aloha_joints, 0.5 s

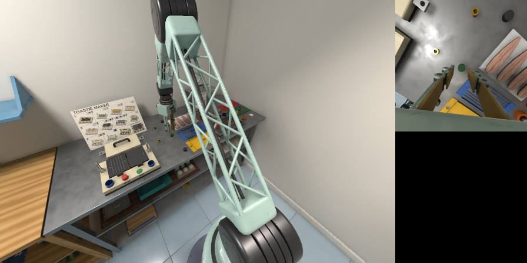R joints 10 47 94 1 40 -40, 846 -135 71, -2 2 -100, 48 -87 -2, 48. Torso joints 154. Base. Camera 50 161 743, 63 -44 -65, -57 -82 0
[0.169, 0.812, 1.649, 0.019, 0.700, -0.690, 0.27, 0.154, 0.000, 0.000, 0.000]

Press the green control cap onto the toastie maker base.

[0.165, 0.825, 1.667, 0.002, 0.653, -0.676, 0.27, 0.154, 0.000, 0.000, 0.000]
